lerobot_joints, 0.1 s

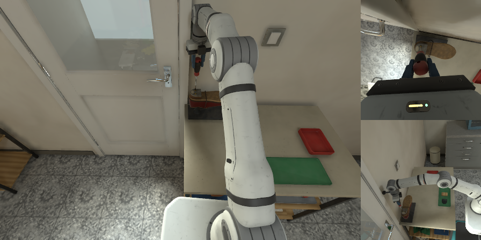R joints -11 49 51 -1 78 -8, 751 131 349, 3 -1 -100, 32 -95 2, 33. Torso joints 594. Base. Head 5 50. Camera 0 156 820, 63 5 -77, 8 -100 0
{"j1.pos": -11.0, "j2.pos": 48.7, "j3.pos": 51.3, "j4.pos": -0.7, "j5.pos": 78.4, "j6.pos": -7.6, "grip.pos": 30, "t1.pos": 593.9, "forward.pos": 0.0, "left.pos": 0.0, "turn_left.pos": 0.0, "pan.pos": 4.6, "tilt.pos": 50.4}

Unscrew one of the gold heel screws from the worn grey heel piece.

{"j1.pos": -11.1, "j2.pos": 48.9, "j3.pos": 50.8, "j4.pos": -0.7, "j5.pos": 78.9, "j6.pos": 21.6, "grip.pos": 22, "t1.pos": 593.9, "forward.pos": -0.3, "left.pos": 0.0, "turn_left.pos": 0.0, "pan.pos": 4.7, "tilt.pos": 50.3}
